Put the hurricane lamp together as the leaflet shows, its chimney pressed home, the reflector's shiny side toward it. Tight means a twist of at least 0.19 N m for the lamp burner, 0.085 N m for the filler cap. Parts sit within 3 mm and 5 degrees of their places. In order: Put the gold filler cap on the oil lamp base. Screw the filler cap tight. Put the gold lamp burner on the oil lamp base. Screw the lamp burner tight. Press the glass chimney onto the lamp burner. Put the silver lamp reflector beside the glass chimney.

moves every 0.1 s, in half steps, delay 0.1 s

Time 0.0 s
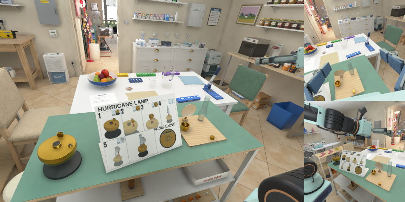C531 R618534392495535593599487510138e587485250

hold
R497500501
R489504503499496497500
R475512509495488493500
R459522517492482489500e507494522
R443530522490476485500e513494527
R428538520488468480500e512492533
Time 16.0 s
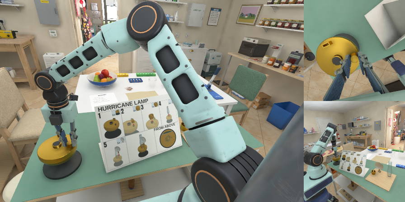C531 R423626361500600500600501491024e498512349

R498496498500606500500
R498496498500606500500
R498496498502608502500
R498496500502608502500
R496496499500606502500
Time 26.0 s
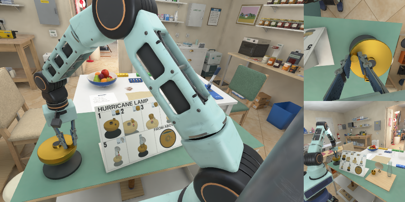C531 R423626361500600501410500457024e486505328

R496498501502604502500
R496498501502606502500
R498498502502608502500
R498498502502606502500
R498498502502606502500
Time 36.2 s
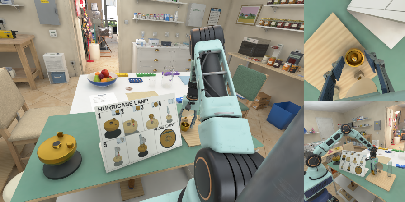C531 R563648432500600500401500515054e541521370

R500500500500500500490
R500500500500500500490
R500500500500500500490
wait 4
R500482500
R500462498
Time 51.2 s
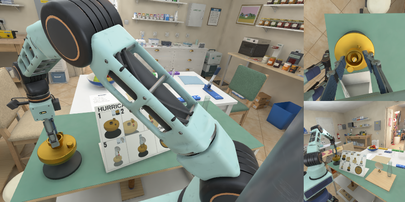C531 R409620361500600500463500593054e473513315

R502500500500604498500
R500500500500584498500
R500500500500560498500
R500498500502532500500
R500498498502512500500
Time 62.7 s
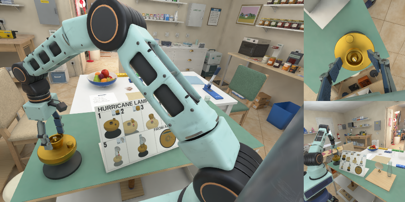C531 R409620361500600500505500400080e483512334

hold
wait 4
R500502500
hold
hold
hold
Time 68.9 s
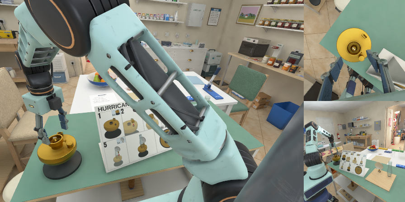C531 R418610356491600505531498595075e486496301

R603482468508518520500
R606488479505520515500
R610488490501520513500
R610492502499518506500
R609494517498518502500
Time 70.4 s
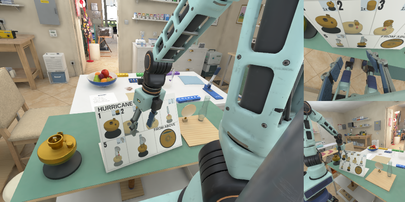C531 R500605368488599510573502568075e536478301

R601500544498518491500
R598502547502518492500e465506519
R597502553506520493500
R595504554508520493500
R596504561509520496500
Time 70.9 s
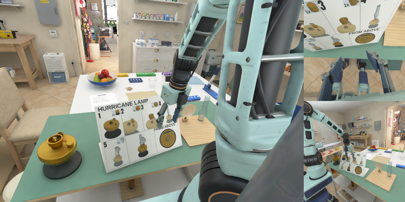C531 R526605381495599511584498555075e530479305

R591506562513518499500
R589506565516518499500
R586506569518518500500
R583508572520518500500
R578508576524518503500
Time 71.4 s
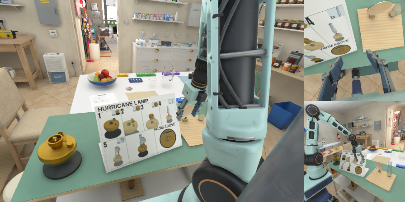C531 R553606400499597525593492537075e526484322

R578508577525516505500
R575508579527516506500
R573508581529516506500
R573506581529516508500
R573506581529514510500
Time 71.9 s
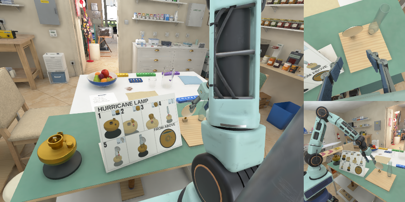C531 R572609419499590545597490521075e535488335

R573506583531514510500e554534554
R571506582531514510500
R566506577529514510500
R551504560523510509500
R532500541515506507500
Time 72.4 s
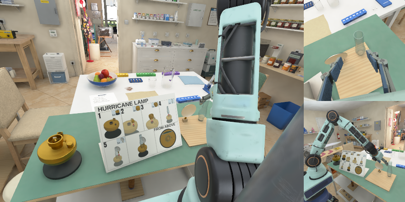C531 R594611442499574567600497505075e551500351

R512498521
R501500506504500501500
hold
hold
hold
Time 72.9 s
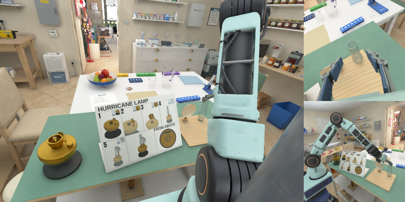C531 R597611446498571571600500503075e552501353

hold
R498498502
hold
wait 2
R500510508
R503522517
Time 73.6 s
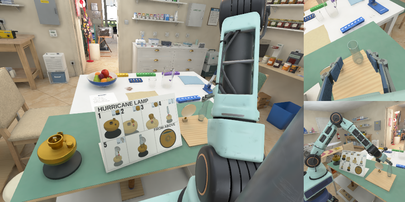C531 R596612447498571571600500504075e552502353

R502538529
R502548539
R500546541
R501538535
R501526527
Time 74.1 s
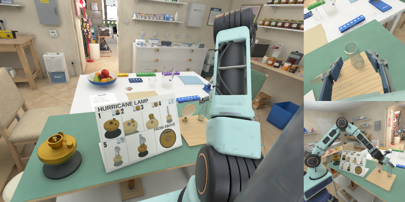C531 R596622455497571570600500504075e554510361

R500518518
R500510508
R500502502
hold
hold
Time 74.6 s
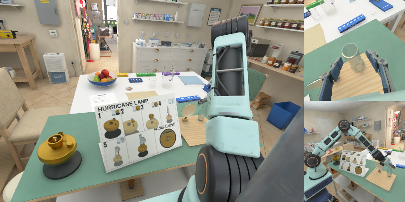C531 R597625458498571571600500504075e555514364

hold
hold
hold
R502500498
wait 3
R500500500500500500460
R500500500500500500460
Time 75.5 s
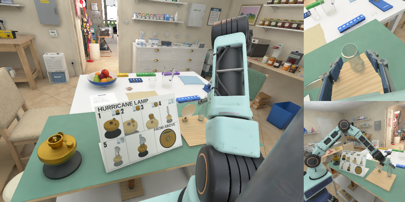C531 R597625458498571571600500504075e555514364

R500500500500500500460
R500500500500500500460
R500500500500500500460
R500500500500500500460
hold
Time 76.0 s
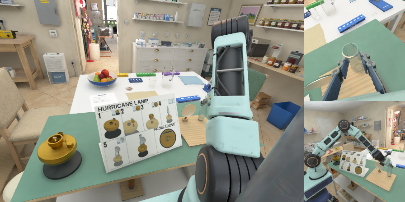C531 R597625458498571571600500504036e555514364

hold
hold
hold
R500484500
R500468502
R497448505
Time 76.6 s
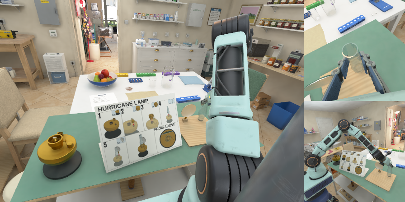C531 R597622458498571571600500503036e554512363

R491436514498496500500e483474482
R477424534498490500500e478480487
R463420551500486500500
R461416561500486500500
R459414561500486500500
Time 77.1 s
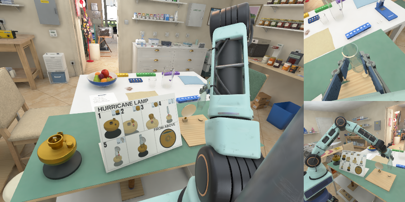C531 R590602469491572569599500513036e550508360

R456416556500484500500
R448418553502482500500
R436422542500482500500
R423430529500482498500
R406440511500480498500
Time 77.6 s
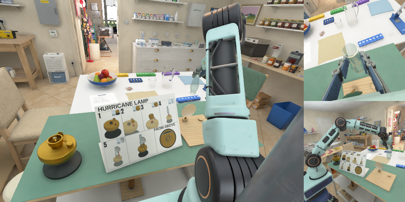C531 R574581481481572566596499528036e545508360

R398456491498480500500
R397476475498482500500e457472473
R398488462496482497500
R397496456496484497500
R400498453496484499500
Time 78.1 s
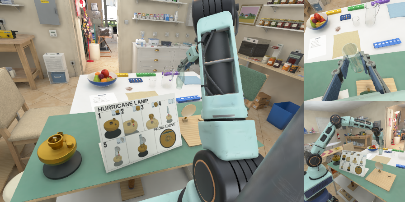C531 R549574475473574562590498543036e536502354

R400500453496484499500
R400500453496484499500
R398500452496484499500
R398500450496484499500
R400500453498484500500
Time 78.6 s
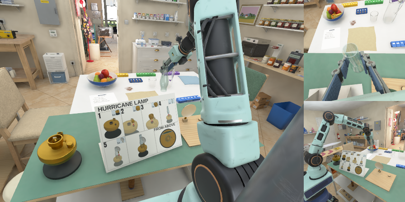C531 R519574460465576555583498556036e527493341

R400500453498484502500
R400500453498484502500
R398500450498482500500
R400500451498484500500
R398500452498484502500
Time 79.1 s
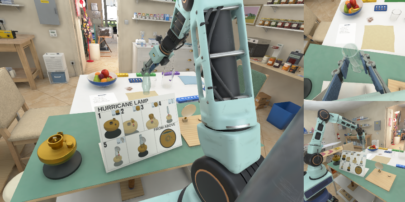C531 R494574448457577548574499567036e523489333

R400500453500484502500
R400500453500484502500
R400500451500484502500
R400500453500484502500e475500483
R398500452500482502500
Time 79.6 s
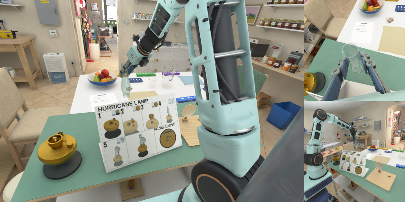C531 R467574435450576541563500577036e519487327

R398500452502482502500
R400500453502484502500
R400498451501486504500
R398500450501484504500
R400500451502484502500
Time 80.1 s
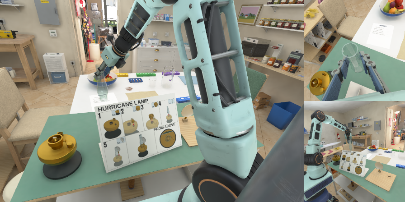C531 R437575420442575533550500587036e511488324

R403500447502484502500
R406502440503484505500
R417504428503482505500
R429504418501482504500
R444506407502482502500
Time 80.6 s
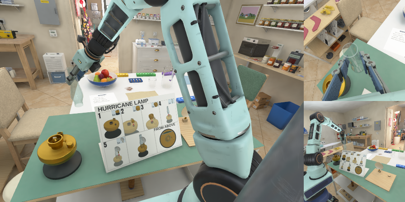C531 R413575402435572525535500593036e506489320

R460510400502480502500
R477514393500480502500
R492514390500482502500
R504514391500484500500
R514514395500484500500
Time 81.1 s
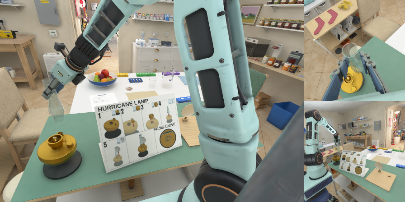C531 R407579376431571516521499598036e510486315

R513512419498486500500
R509508449498492500500
R503506476
R502502492
hold
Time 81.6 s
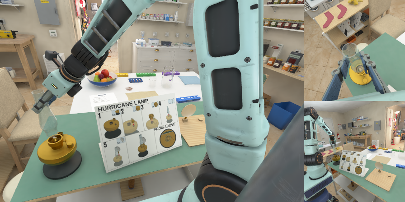C531 R410581360430571510513499599036e517482309

hold
R502510500
R502522500
R502530500
R502530502
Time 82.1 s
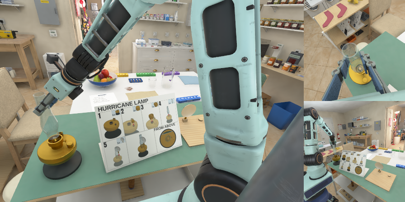C531 R410585361430571510513499599036e515483311

R502526500
R500520500500500498500
R500514500
R500510500
hold
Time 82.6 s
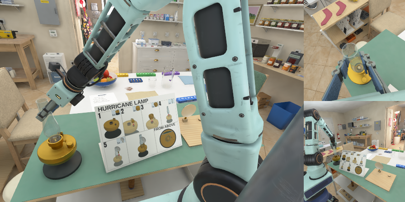C531 R410590361431572510513499599036e513484313

hold
hold
R500506500e493502496
R500512500
R498516500
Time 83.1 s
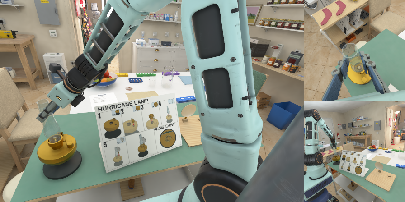C531 R410591361431571510513499599036e512485313

R498518500
R496522501
R496524501
R493526503
R493528503
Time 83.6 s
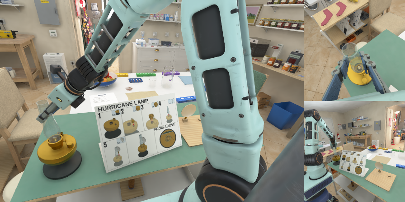C531 R410592361430571510513499599036e511485314

R493528503
hold
hold
hold
R496516501
R498510502
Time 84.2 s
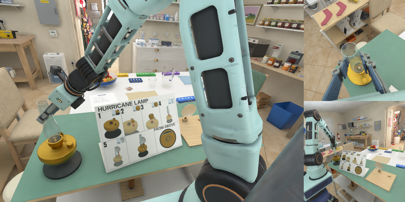C531 R410592361430571510513499599036e511485314

R500504502
R500498502500500498500
R500496502
hold
hold
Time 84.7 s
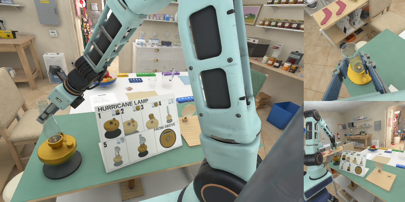C531 R410592361431572510513499599036e512485313

R500496500500500500532
hold
R502500500
hold
hold
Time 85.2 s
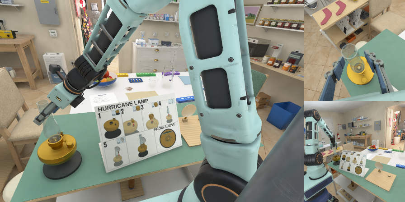C531 R410592361431572510513499599068e512485313

hold
R502500498
R511490496
R523476497
R540458494
R551448492
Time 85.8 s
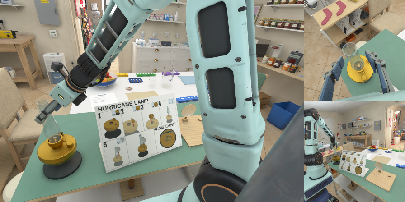C531 R415587360431571510513499599068e517482310

R544454493
R532470494
R515486499
hold
hold
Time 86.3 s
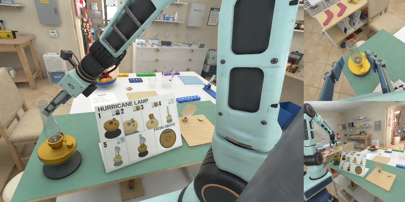C531 R422579359431572510513499599068e525480305

hold
R516504503506494493464
R538506506511486484500
R567510512518474473500
R590514519522462464500
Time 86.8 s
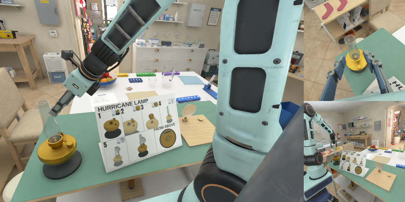C531 R430581360438578509502490599044e528479303

R604518522523456458500
R607518524521454457500
R608518522519450457500
R607518524517448459500
R607516526514448462500
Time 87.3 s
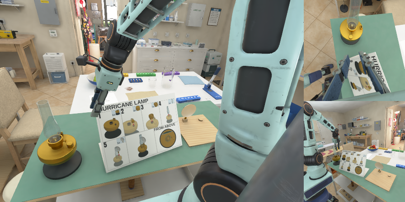C531 R458585366468594505454479586032e531479303

R606514528511446466500
R604512532511446468500
R603510536510444471500
R602510538507444475500
R600508539506446479500
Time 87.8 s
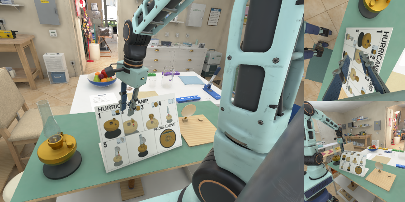C531 R486588376492600505414490550032e532479305

R599506543508446483500
R597504547509444486500
R596502551511444488500
R593502552510446492500
R593504554509446494500
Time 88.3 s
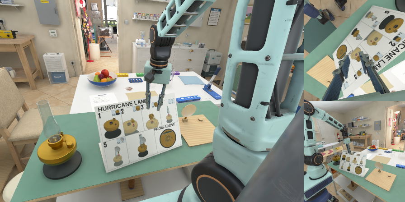C531 R510589387499599511400498505032e534479306

R593506556511444496500
R588508557511442498500
R586512559511444498500
R585516561512444500500
R585520563511442504500
